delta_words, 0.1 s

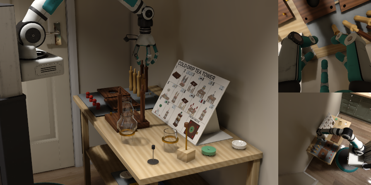R 31 478 1975, 0 100 -1, 79 1 61, 58, tips 0 -37 146, 35 -11 146, 21 30 146, -22 30 147, -35 -12 147. Base. Camera 715, 0 31 95, 100 0 0

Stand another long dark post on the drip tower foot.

R right 2 down 2 away 52 ccw 1 close 1t500500500i500500500m500500500r500500500l500500500 B500500500
